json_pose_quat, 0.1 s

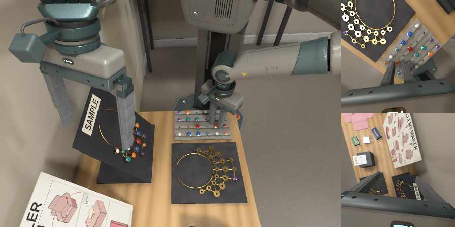R 808 -30 352, 25 0 -97, 0 -100 0, 128. L 475 144 32, 0 0 -100, -31 -95 0, 23. Base. Camera 961 211 697, -55 -28 -79, -40 91 -5
{"right": {"position": [0.808, -0.030, 0.352], "rotation": [0.001, 0.992, 0.001, 0.124], "gripper": 0.128}, "left": {"position": [0.475, 0.144, 0.032], "rotation": [0.002, -0.988, 0.155, 0.001], "gripper": 0.023}, "base": [0.000, 0.000, 0.000]}

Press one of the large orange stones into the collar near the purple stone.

{"right": {"position": [0.808, -0.031, 0.352]}, "left": {"position": [0.476, 0.144, 0.021]}}
